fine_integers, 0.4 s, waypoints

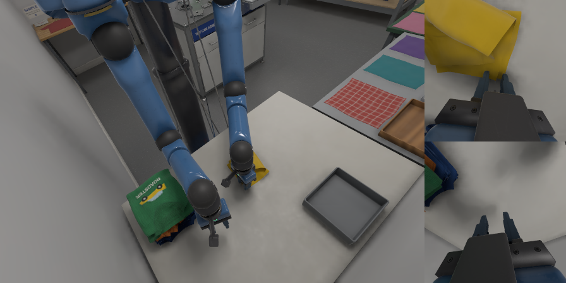R 548 -277 91, 10 0 -99, 35 94 4, 35. L 465 -88 18, 0 0 -100, 99 -11 0, 28. Base. Camera 760 -329 796, -56 28 -78, 61 77 -16
54810,-27656,9106,5395,29927,270,3519,46468,-8769,1808,23381,20979,62,2776,0,0,0

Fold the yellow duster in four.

54815,-27655,9109,5394,29925,269,3519,46495,-8769,1701,23373,20973,62,2576,10,2,0
